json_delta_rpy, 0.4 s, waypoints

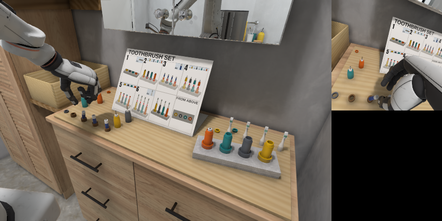R 548 4 129, 17 20 -96, 72 -70 -2, 27, tips 22 43 176, 34 91 178, 9 91 178, -14 57 94, -30 56 84. Camera -77 -392 455, 87 9 -49, 11 -99 2

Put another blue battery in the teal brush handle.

{"arm": {"position": {"x": -0.1, "y": 3.2, "z": -32.4}, "rotation": {"roll": 5.9, "pitch": -2.8, "yaw": -7.1}, "thumb": {"thumb_x": -0.1, "thumb_y": -0.3, "thumb_z": 0.0}, "index": {"index_x": -0.2, "index_y": 0.2, "index_z": 0.0}, "middle": {"middle_x": 0.0, "middle_y": 0.1, "middle_z": 0.0}, "ring": {"ring_x": 0.0, "ring_y": 0.0, "ring_z": -0.3}, "little": {"little_x": 0.3, "little_y": 0.0, "little_z": 0.0}}}
